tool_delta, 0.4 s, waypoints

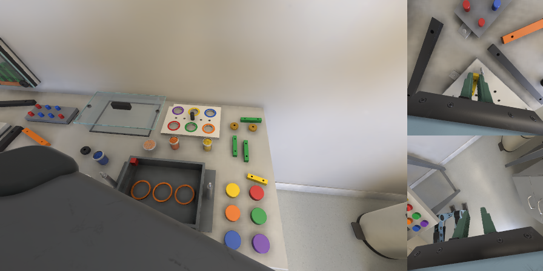R 429 249 -10, 0 100 0, 91 0 -40, 26. L -675 380 340, 0 100 0, 41 0 -91, 12. Base. Camera 431, 0 80 60, 100 0 0

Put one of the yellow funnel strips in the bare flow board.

R500500500 L498500504500500500496 B500500500
